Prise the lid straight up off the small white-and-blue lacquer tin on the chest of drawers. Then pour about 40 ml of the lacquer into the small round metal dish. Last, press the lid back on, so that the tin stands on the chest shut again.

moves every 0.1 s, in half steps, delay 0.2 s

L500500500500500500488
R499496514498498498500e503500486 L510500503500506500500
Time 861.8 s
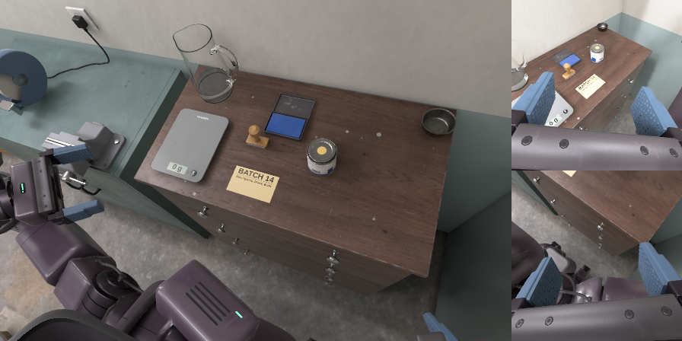C563 R523616240480573565591490539094e596638229 L409604301589529536533516407094e318656311

R497492536495496494500e504494459 L527502505500514498500
R498486562495492488500e503484449 L543502508500524498500
R498480581492490485500e500468460 L553502511500530496500
R497478589492488485500e492456483 L557502513500532496500
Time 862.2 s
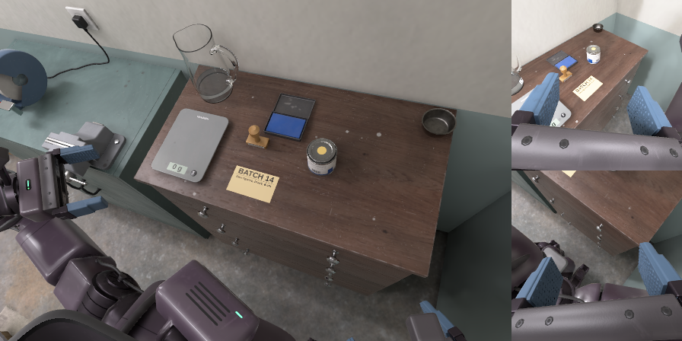C563 R522615245480575563590489541094e597638225 L413604302591529531527515405082e318655311

R496480587493490487500e491458511 L557504513500532496500
R498480581495490486500e485468558 L553502511500532496500
R496478585494488484500e481466572 L555502511500534496500
R493480597492488485500e482462558 L561502512500536496500
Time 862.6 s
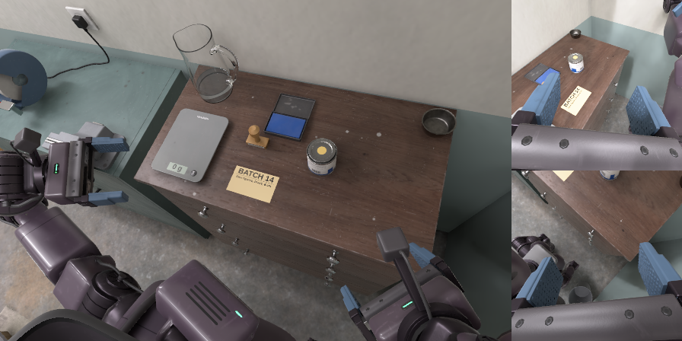C563 R522611262484580558586482548094e596630221 L424605304596527510506515401082e319653312

R495496589495492492500e486470525 L559504510500534498500e508444501
R495514571498496500500e496488504 L551500509500530498500e506442497
R495528557501498506500e502508504 L545500508498526496500e515454505
R495534553503498510500e503518508 L545504512496518496500e521466514
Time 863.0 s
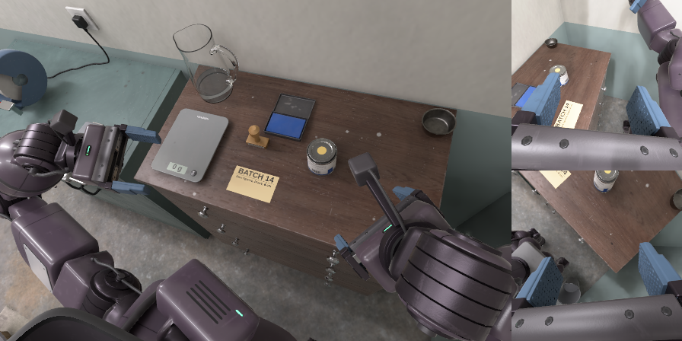C563 R522609279487584553581478555094e592624232 L436605307596525487483514402082e321645314

R495538549503500512500e507526505 L548510517496510498500e533482533
R494538539503502512500e506524499 L550510517494506501500e547504554
R494538537503502512500e506524499 L552510515494506503500e561520566
R492550547504502516500e507542509 L566518522490498505500e569512566
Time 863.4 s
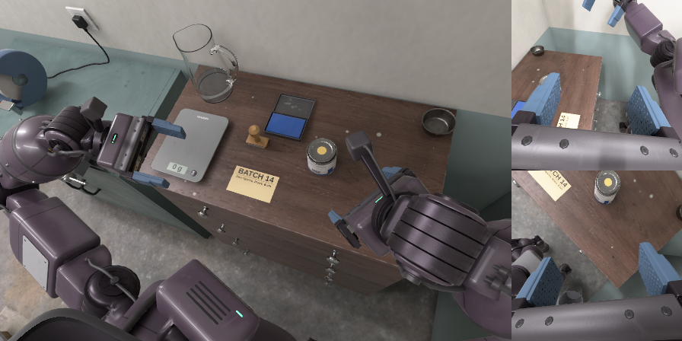C563 R521616290482582553582483555094e593627233 L445606309594523476473513405082e325638317

R492564563504502520500 L585528532487490507500
R491572573504502524500 L593536543487486513500
R489572573508500523500 L585542552492486519500
R487572574514498525500 L572548563499486526500
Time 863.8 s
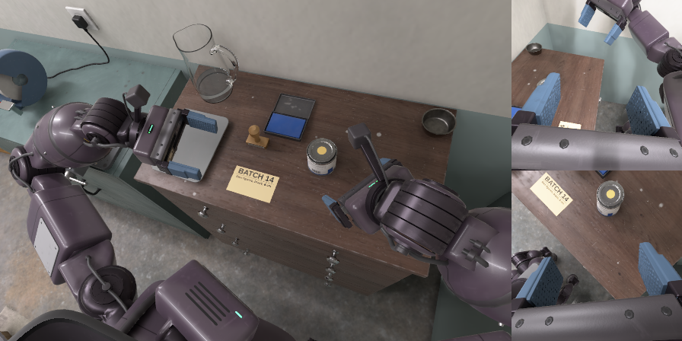C563 R519627300473579556584491553094e594634235 L460611314594525476474504403082e338640330

R489572575522498524500 L567554574503488534500
R489570577526498524500 L564556578505488536500
R489568575528498521500 L560554579505488536500
R490560567524498520500e499566506 L551548567505490532500
